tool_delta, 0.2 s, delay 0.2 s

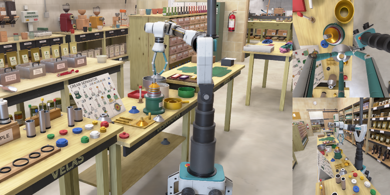R 72 469 2103, -6 100 0, 46 3 -89, 27, tips 0 -19 199, 18 10 199, -17 10 199. Base. Camera 773, 0 29 96, 100 0 0

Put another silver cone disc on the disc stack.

R526419493497505500485t500506498i491495497m509495497 B500500500
